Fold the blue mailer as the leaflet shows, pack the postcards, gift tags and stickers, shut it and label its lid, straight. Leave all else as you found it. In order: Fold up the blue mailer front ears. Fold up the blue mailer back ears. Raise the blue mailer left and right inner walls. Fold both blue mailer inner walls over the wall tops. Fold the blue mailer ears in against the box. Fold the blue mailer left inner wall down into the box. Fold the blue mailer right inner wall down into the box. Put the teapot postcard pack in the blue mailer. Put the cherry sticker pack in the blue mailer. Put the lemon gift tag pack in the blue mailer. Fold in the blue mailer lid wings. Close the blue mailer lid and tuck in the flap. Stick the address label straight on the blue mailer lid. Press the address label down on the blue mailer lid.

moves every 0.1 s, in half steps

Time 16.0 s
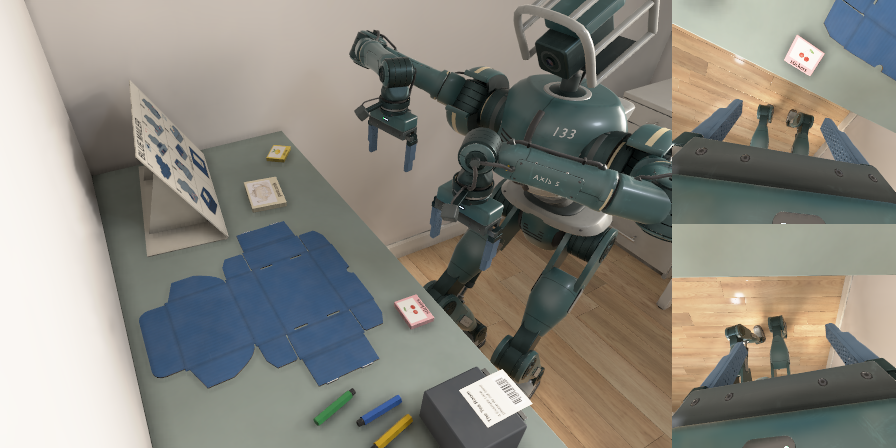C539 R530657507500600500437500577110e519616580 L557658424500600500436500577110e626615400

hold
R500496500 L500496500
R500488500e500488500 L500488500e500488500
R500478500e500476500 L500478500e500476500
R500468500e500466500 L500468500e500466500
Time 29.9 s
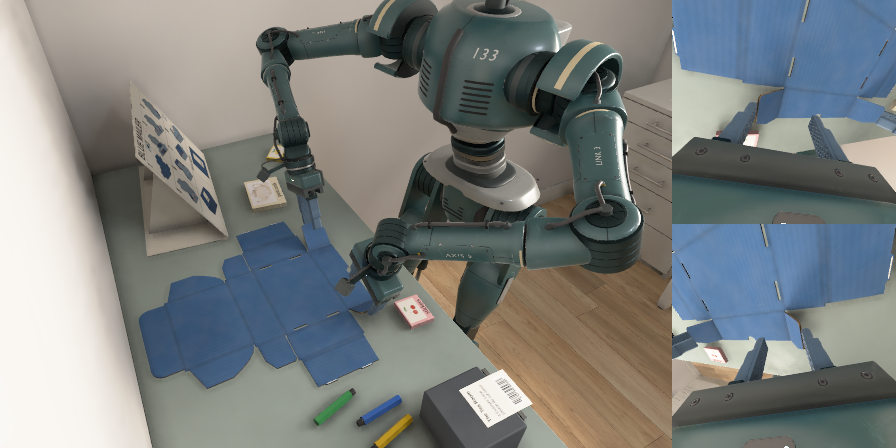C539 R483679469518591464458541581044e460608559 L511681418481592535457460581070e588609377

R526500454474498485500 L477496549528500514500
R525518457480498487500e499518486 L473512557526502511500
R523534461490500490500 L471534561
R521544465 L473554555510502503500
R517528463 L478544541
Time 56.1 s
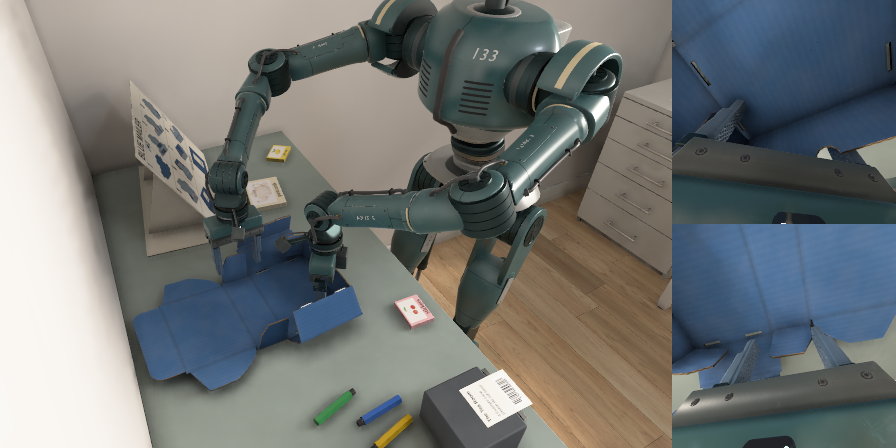C539 R443685442497600492414493450074e460607516 L492695431499600498513502599104e552611398

R521484512502500496500
R528484514504498492500e493482515
R534484519506498491500
R541490525509500488500
R543498525509500486500
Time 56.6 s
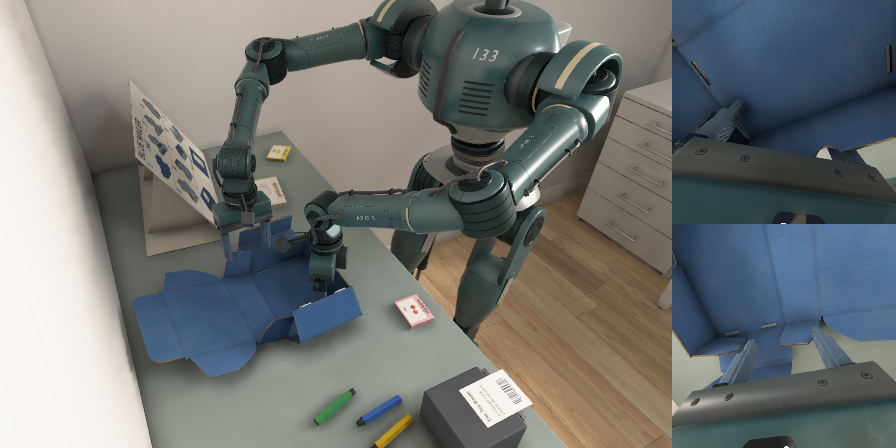C539 R449678446500600493414496450075e458602521 L492695431499600498513502599104e552611398

R544504522511498484500
R544512522509498486500
R541520522508500487500
R538528521506500491500
R531532519504500495500
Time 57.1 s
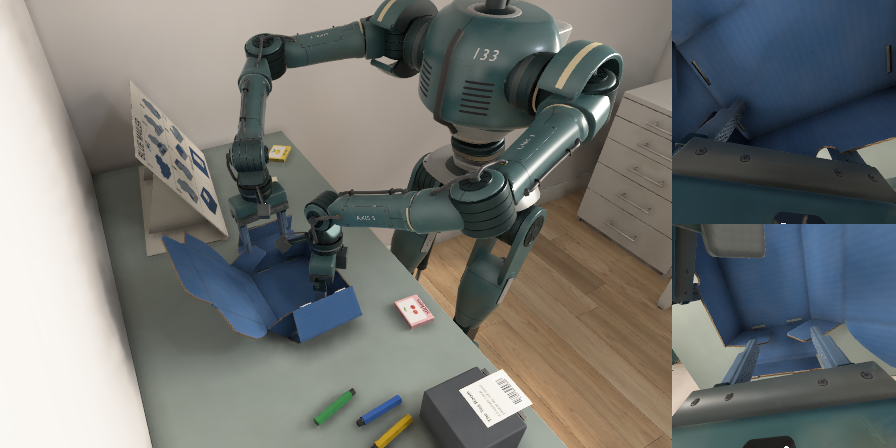C539 R459676450505600497414503449072e457601524 L492695431499600498513502599104e552611398

R521536515502500496500
R513536510502500496500
R508538507502500499500
R502538503501498502489
R500538500
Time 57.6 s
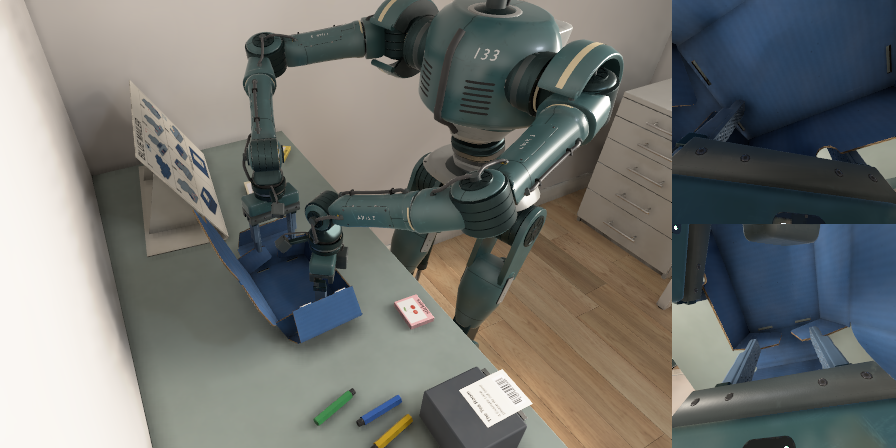C539 R463679452500600494414497449064e457602527 L492695431499600498513502599104e552612398

R500534500
hold
hold
R482488493504500495514e500486493
R464450485
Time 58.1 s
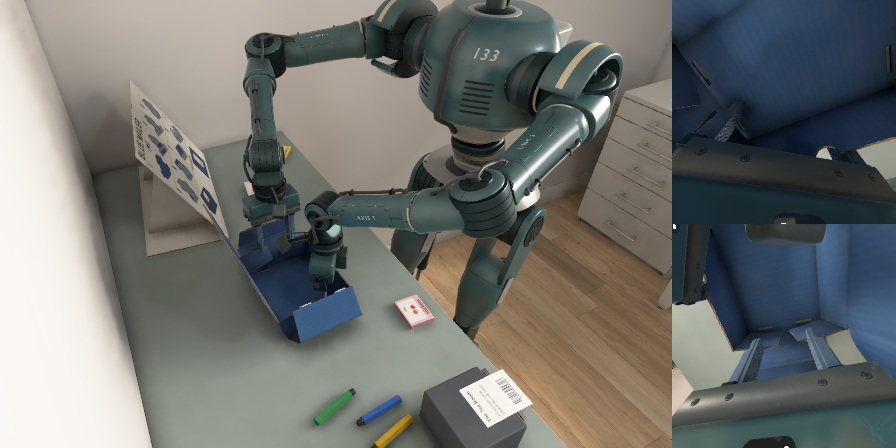C539 R463679452501600495414498449060e457601526 L492695431499600498513502599104e552611398

R434442464500500497500
R415462456498502501500
R438484466
R475498486
R495502496
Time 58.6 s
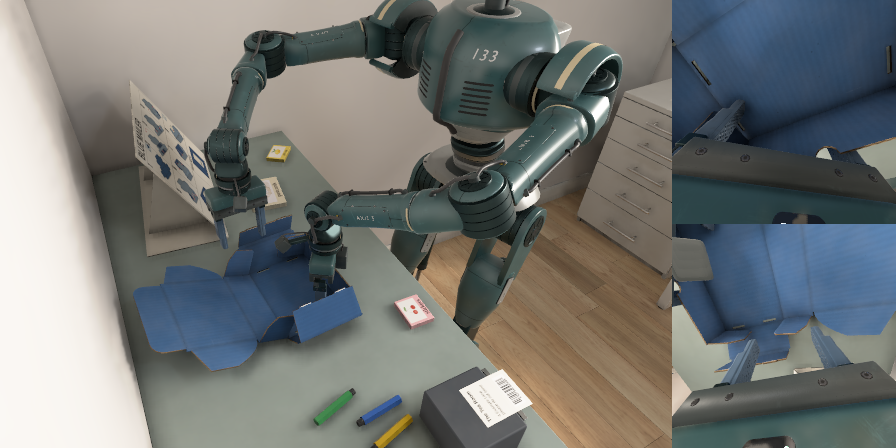C539 R448668444501600495413498450073e458598520 L492695431499600498513502599104e552611398

hold
hold
hold
R485532493498500501500
R476560488e507524480
R484562492498500501500
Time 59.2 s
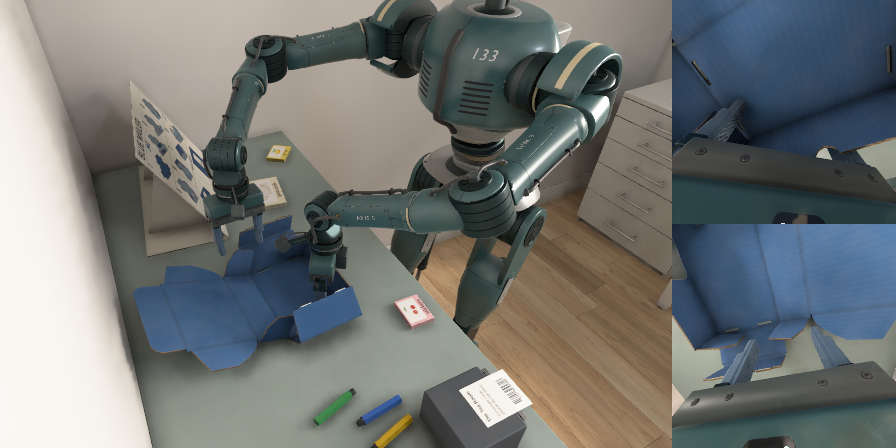C539 R445675443500600494413497450073e459601518 L492695431499600498513502599104e552611398

R498544497
R505530504
R509520506
R513510508
R517502510502500499500
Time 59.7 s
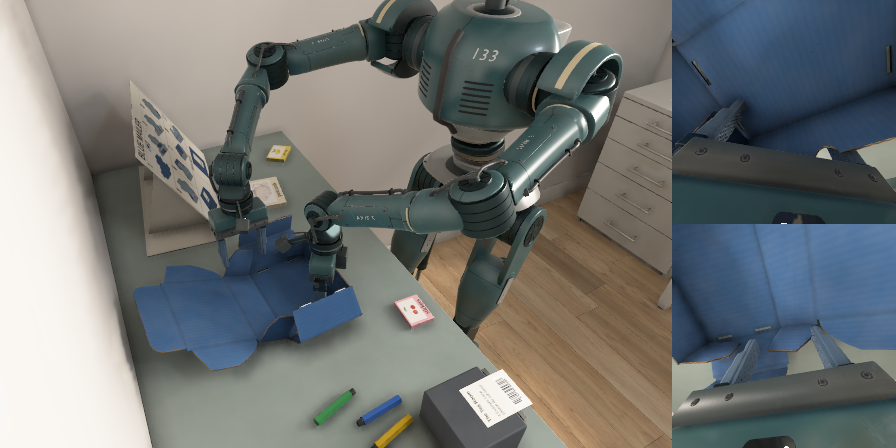C539 R447681444499600493413496450073e459604519 L492695431499600498513502599104e552611398

R526496515504498495500
R534496519506498491500
R538500521509496488500
R538504521509494486500
R538510521509494486500
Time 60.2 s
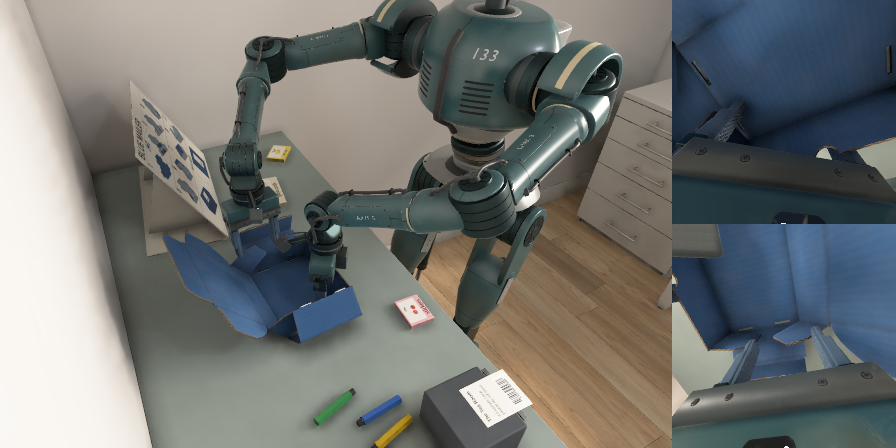C539 R454678449504600496415501448073e458602522 L492695431499600498513502599104e552611398

R538516521509494488500
R533522518
R526526515e500504503
R518528511502500496500
R512528509500500500500
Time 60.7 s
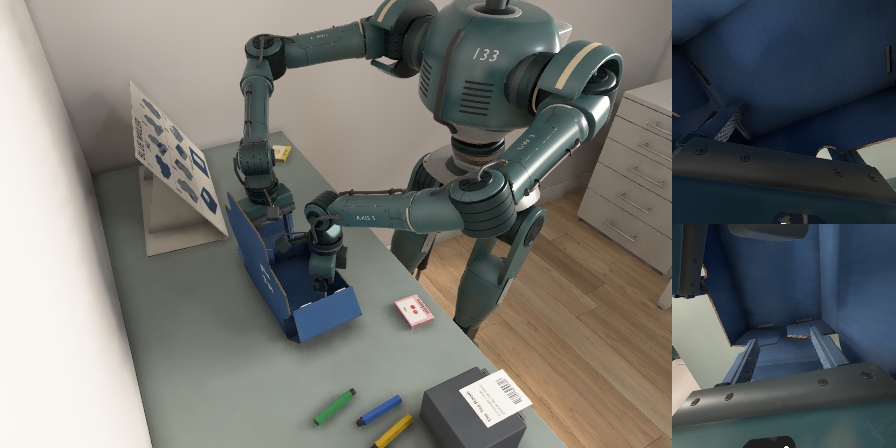C539 R462679452507600498416504446072e457602525 L492695431499600498513502599104e552611398

R506528505498500504500
R504530502498500504488
R507532502498502501500
R510532500502504499500
hold
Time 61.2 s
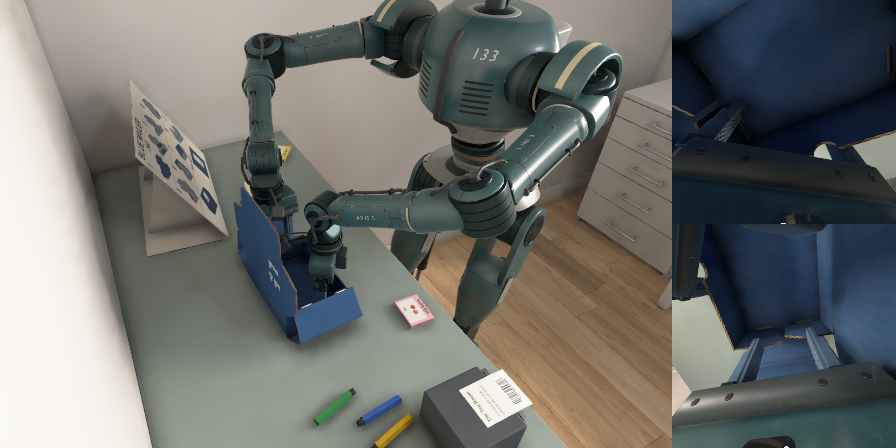C539 R462680452502600495415499447061e457602526 L492695431499600498513502599104e552611398

hold
R508528501500502497500
hold
hold
hold
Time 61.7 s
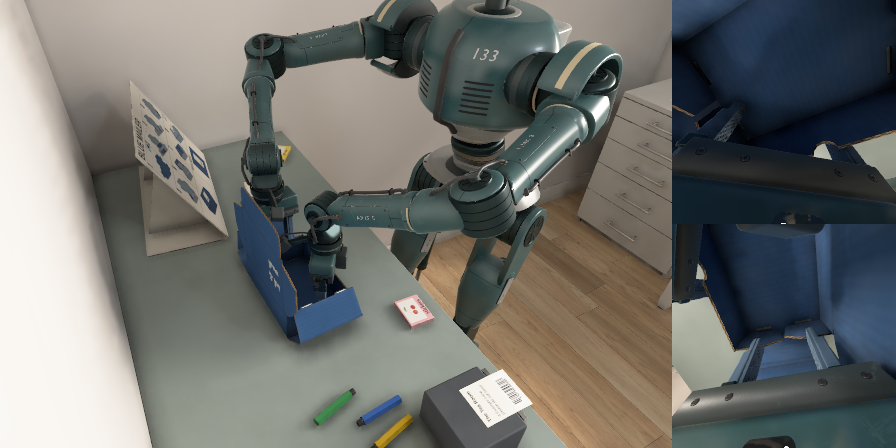C539 R462680452501600495414499448060e457602526 L492695431499600498513502599104e552611398

R506528501 L501474502e504482489
R503528500 L498426501510504497500e507456480
R502528499 L494392499e512440476
L498390497504498499506
L499402476510484500500
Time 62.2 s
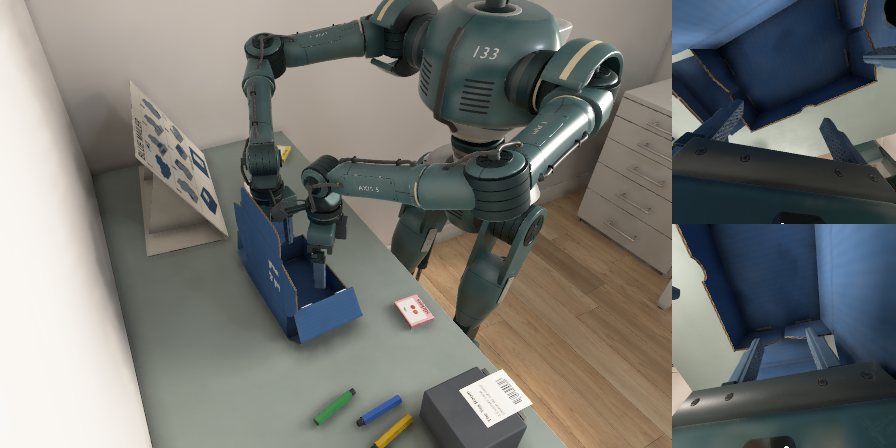C539 R462680452502600495414499448060e457601525 L492672431499600502512498599110e554600394

L503424450516470501500
L505450429522456503500
L505474416528446504500
L505486409531442505500e569510459
L503496410528444504500e565510467
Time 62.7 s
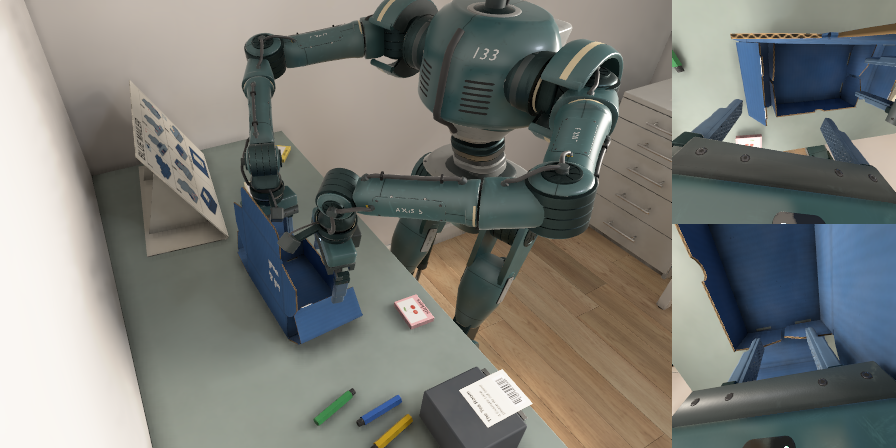C539 R462680452502600495414499448060e457602526 L494661410489596524467474591110e570598382

L495534432522458503500e538530484
L486578458514476502500e508546501
L480602483506488501500e483554515
L476604501e472550523
L474574519
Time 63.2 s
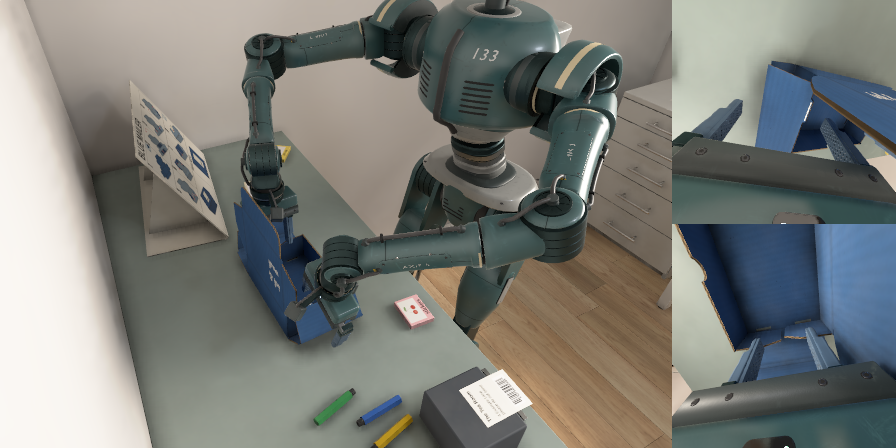C539 R462680452502600495414499448060e457602526 L490682403483594530453465581110e572609383

L472536533
L475504533504500502500
L482484526509500506490
L486472518517500510500
L487470517522500513482
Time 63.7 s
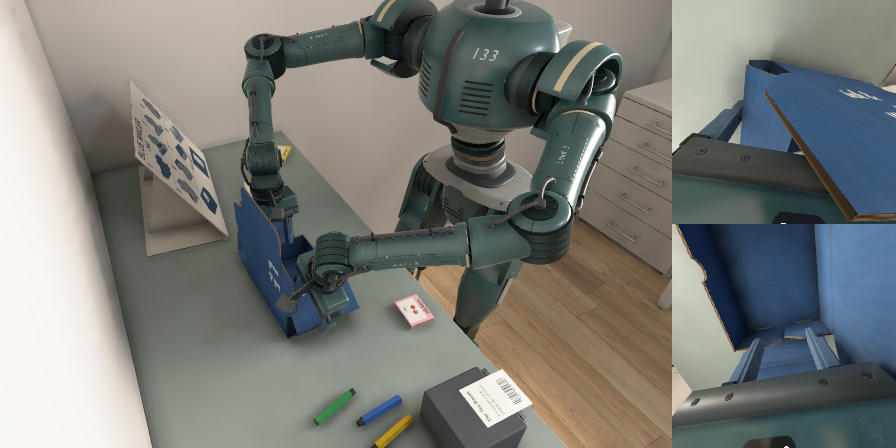C539 R462680452502600495414499448060e457602526 L485679411477590538455455577096e569612385

L490476513525500514500
L490480510528500514494
L490484510529500516500
L492486509526500515487
L494496502517500510500
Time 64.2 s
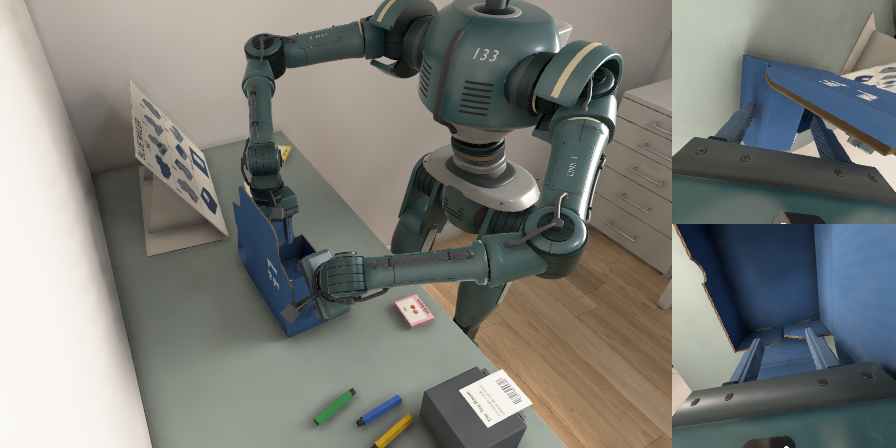C539 R462680452501600495414499449059e457602526 L484674414467575557462434565078e575619384

L499504496508500504482
L501510494500500500500
L501514494495500496484
L499516496486500491500
L499516498479502485496e476472501
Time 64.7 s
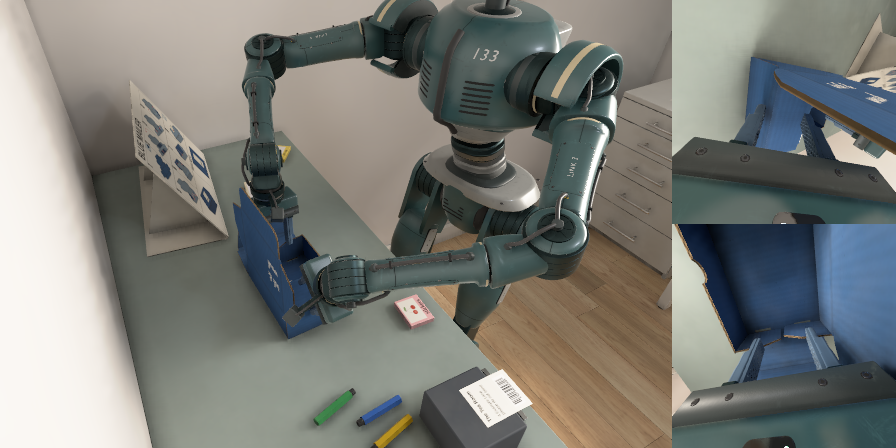C539 R462680452501600495414498449059e457602526 L485677412469578553461438568049e575619384

L498516501471502481500
L497518502465500479500
L496520501461500477500
L496520501459500478500
L494518499458496491500
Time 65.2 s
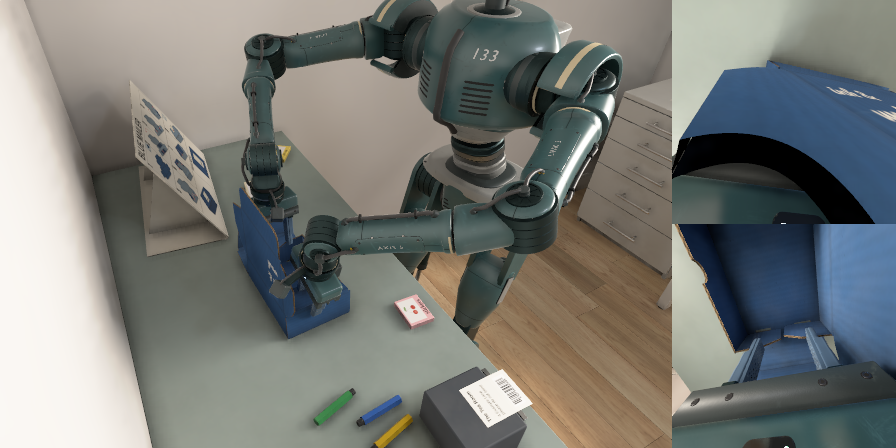C539 R462680452501600494414498449059e457602526 L484681413485596522452473584048e564609387

L495518496458494506494
L494520492457494516500e494472499
R502528503502500496496 L494520492459494525489e494476499
L494520489461496531500
L493520490466498535490
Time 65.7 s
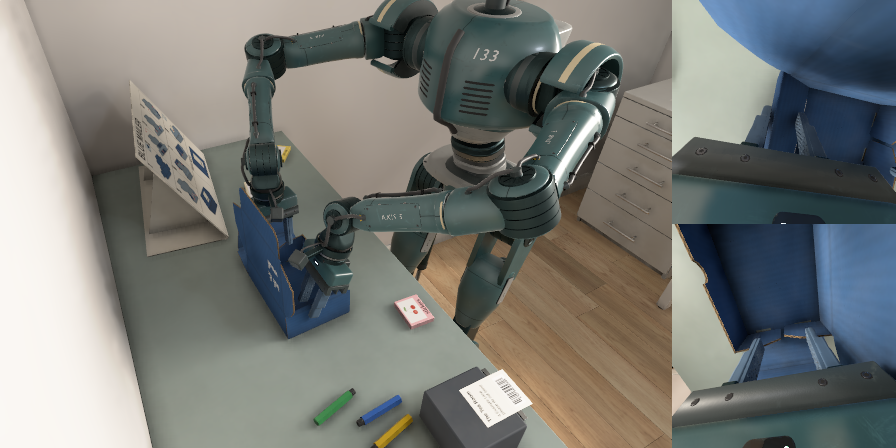C539 R462680451502600494414498449059e457602526 L484684411467593485450496586035e562602387

R501528504503498498500 L493518488472500536490
R501528504503498498506 L493516488475500536490
L495514486479500535490
L496514488484500529490
L498518487490500517490
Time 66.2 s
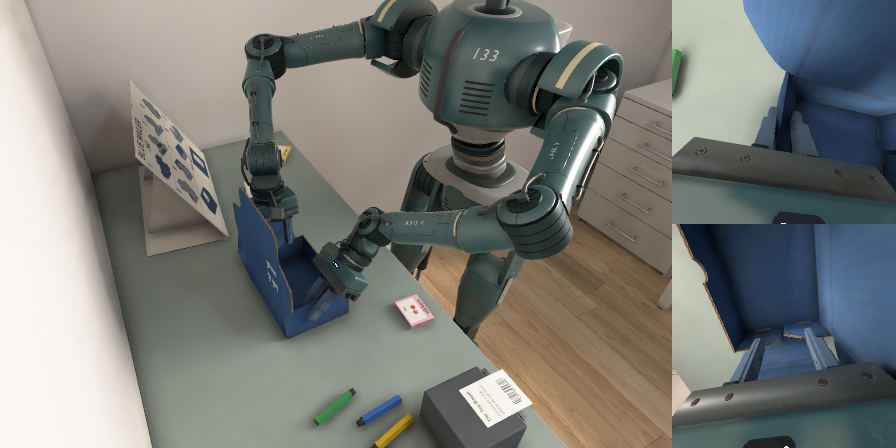C539 R462680451501600494414498449058e457602525 L483685408438570465451500587020e567610386

L499524488496498505490e504516502
L500534487499498498490e496512505
L499544488499498496490
L499554488
L500558490
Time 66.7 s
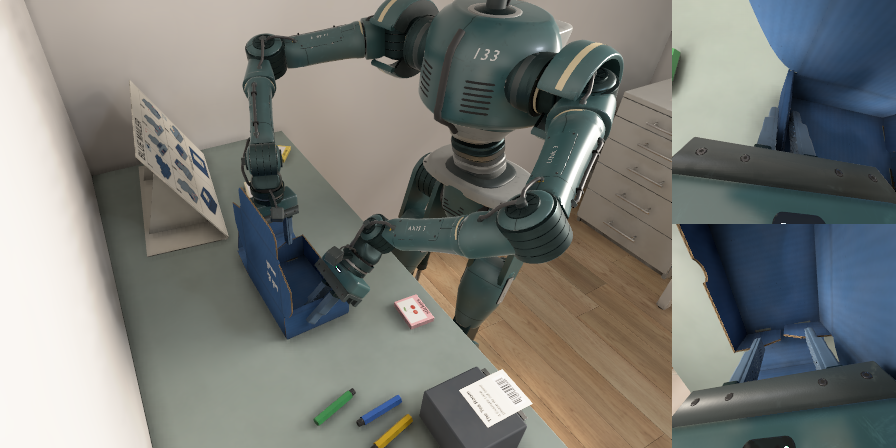C539 R462680451501600494414498449058e457602525 L483688407435567463450500587016e567613386

L501550492
hold
hold
hold
hold
